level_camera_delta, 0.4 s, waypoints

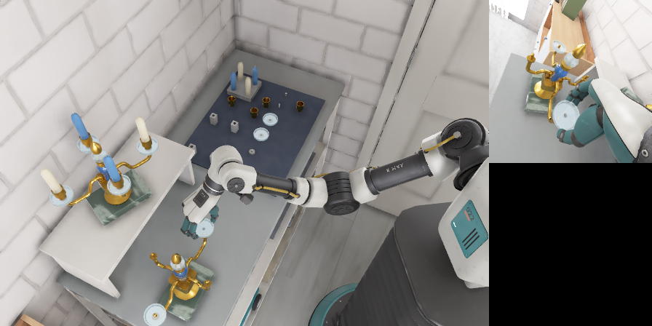R -125 1077 542, -2 100 -2, -77 -3 -64, 52, tips 15 12 124, 24 79 126, 6 79 125, -10 42 56, -22 42 51. Base. Camera 1272, -1 82 58, 100 1 0

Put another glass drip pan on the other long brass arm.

R500508501500500500486t501512499i499494499m500494499r500500500l501499501 B500500500
